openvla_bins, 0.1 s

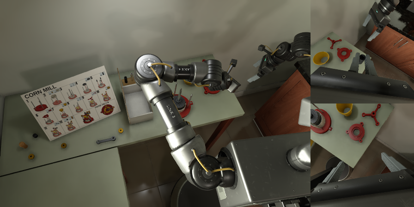R 535 -170 1144, -33 32 89, 47 -76 45, 110. L 369 -110 1004, 57 -10 82, 64 67 -36, 17. Base. Camera 1128, 2 -50 -87

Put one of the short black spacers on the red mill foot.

128 128 128 128 128 128 255 128 128 128 128 128 128 18 128 128 138
